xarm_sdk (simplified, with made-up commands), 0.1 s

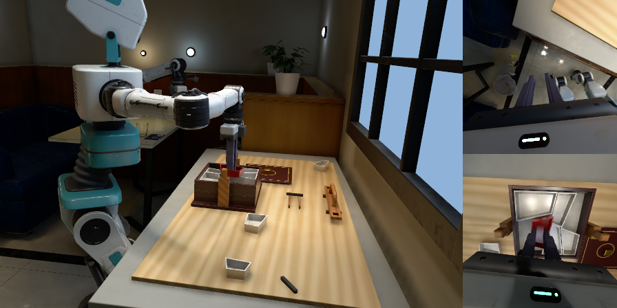R 391 -321 120, 1 0 -100, 67 74 1, 18. L 407 294 183, 1 0 -100, -5 -100 0, 28. Base. Camera -151 -1390 519, 43 86 -27, 90 -44 4
right.set_servo_cartesian([391.4, -321.3, 120.0, 179.6, 0.1, 137.7])
right.set_gripper_position(121)
left.set_servo_cartesian([407.1, 293.6, 183.2, -179.9, -0.4, -2.8])
left.set_gripper_position(186)
base.move(0.0, 0.0, 0.0)

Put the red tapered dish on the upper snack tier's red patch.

right.set_servo_cartesian([391.3, -322.2, 114.2, 180.2, 0.2, 137.2])
right.set_gripper_position(179)
left.set_servo_cartesian([407.2, 293.7, 183.1, -179.9, -0.3, -2.8])
